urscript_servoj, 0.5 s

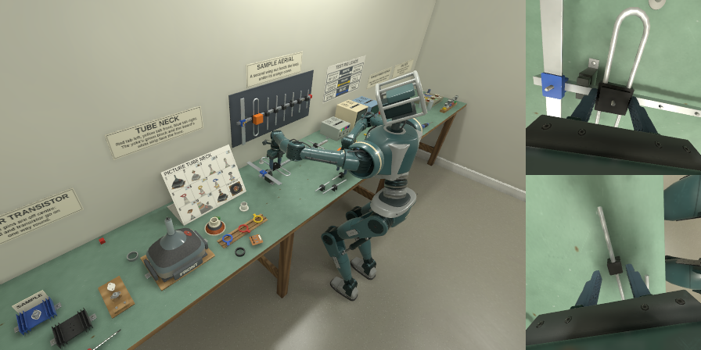R joints 77 24 -100 125 -109 85 15, 283 -45 52, 0 0 -100, -100 3 0, 44. L joints 95 39 -110 72 -81 75 -150, 565 274 96, 1 0 -100, -2 -100 0, 55. Torso joints 349. Base. Camera -446 1325 1113, 58 -55 -60, -68 -74 1
servoj([1.3386, 0.4243, -1.7462, 2.1889, -1.9006, 1.4825, 0.2544]) # right
rq_move(153) # right
servoj([1.6505, 0.6781, -1.9139, 1.2544, -1.4218, 1.3013, -2.6135]) # left
rq_move(127) # left
set_torso([0.349])
set_base([0.000, 0.000, 0.0000])

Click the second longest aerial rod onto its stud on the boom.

servoj([1.3385, 0.4236, -1.7458, 2.1846, -1.8984, 1.4817, 0.2506]) # right
servoj([1.6263, 0.6694, -1.9162, 1.2375, -1.4282, 1.2809, -2.6190]) # left
rq_move(148) # left
